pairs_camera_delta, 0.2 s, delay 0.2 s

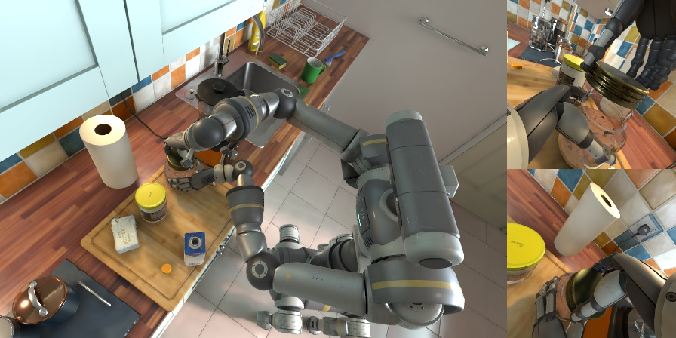R -223 -32 775, -14 54 83, -84 -50 18, 73, tips 13 -4 105, 18 80 106, 3 83 105, -10 81 102, -23 77 91. L -235 5 848, -83 -29 48, 55 -62 57, 81, tips 13 15 101, 19 -95 101, 3 -94 103, -10 -92 101, -23 -87 86. Camera 820, 21 -55 -81

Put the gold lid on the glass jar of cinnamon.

R: position x=-14 y=+4 z=+12 rotation rx=+3.0 ry=+7.2 rz=-4.2 grip=-15 thumb thumb_x=-1 thumb_y=+24 thumb_z=+2 index index_x=-2 index_y=-12 index_z=+1 middle middle_x=+1 middle_y=-10 middle_z=+0 ring ring_x=+1 ring_y=-4 ring_z=+0 little little_x=+0 little_y=+1 little_z=-1 | L: position x=-1 y=+1 z=+0 rotation rx=+0.2 ry=+0.0 rz=-0.1 thumb thumb_x=-1 thumb_y=+1 thumb_z=-1 index index_x=-1 index_y=+4 index_z=+2 middle middle_x=+0 middle_y=+1 middle_z=+1 ring ring_x=+0 ring_y=+3 ring_z=+0 little little_x=+0 little_y=+0 little_z=+0
